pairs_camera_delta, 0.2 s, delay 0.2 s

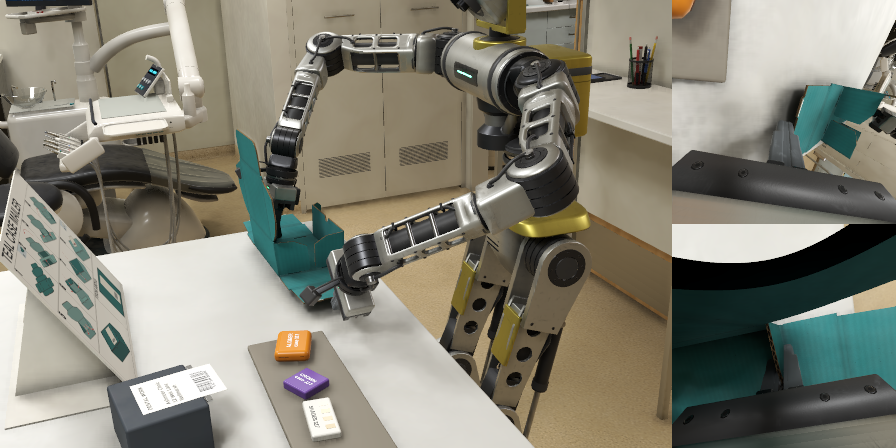R -142 26 1701, -17 96 21, -33 -26 91, 2. L 4 140 1382, -20 43 88, -27 -89 37, 0. Base. Camera 1502, -5 -93 -36

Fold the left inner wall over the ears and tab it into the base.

R: position x=+9 y=+14 z=+6 rotation rx=+2.3 ry=+0.6 rz=-0.3 grip=-2 | L: position x=-12 y=-55 z=+9 rotation rx=+1.5 ry=-1.0 rz=+3.3 grip=+12 | base forward=+0 left=+0 turn_left=+0.0
